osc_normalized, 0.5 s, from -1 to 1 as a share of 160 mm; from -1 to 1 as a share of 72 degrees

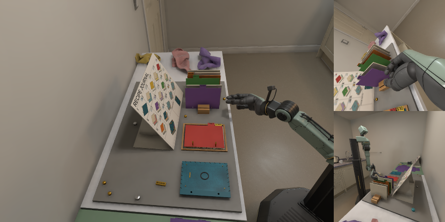R 208 -554 104, 66 -73 -16, -71 -56 -42, 11, tips 19 41 149, 31 71 150, 9 71 150, -14 48 80. Base. Camera 875 8 817, -36 -65 -67, -83 55 -8

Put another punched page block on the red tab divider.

[-0.193, -0.228, 0.088, -0.232, 0.128, 0.028, 0.80, 0.000, 0.000, 0.000, 0.000, 0.000, 0.000, 0.000, 0.000, 0.000, 0.000, 0.000, 0.000, 0.000, 0.000, 0.000]
